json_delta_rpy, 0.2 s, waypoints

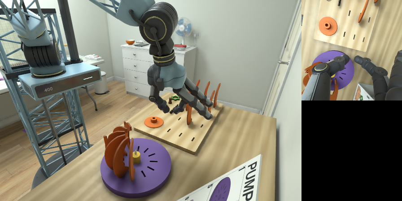R 736 142 183, -1 25 -97, 93 35 8, 12, tips 0 -19 176, 30 121 160, 0 17 178, -30 124 157. Camera 1031 -282 475, -60 66 -46, 74 67 -1

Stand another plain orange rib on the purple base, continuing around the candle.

{"arm": {"position": {"x": -5.9, "y": 58.0, "z": -1.1}, "rotation": {"roll": 0.4, "pitch": -0.3, "yaw": -4.5}, "thumb": {"thumb_x": 0.0, "thumb_y": 0.1, "thumb_z": 0.1}, "index": {"index_x": 0.0, "index_y": 3.0, "index_z": -3.0}, "middle": {"middle_x": 0.0, "middle_y": 0.1, "middle_z": 0.0}, "ring": {"ring_x": 0.0, "ring_y": 0.1, "ring_z": -0.1}}}
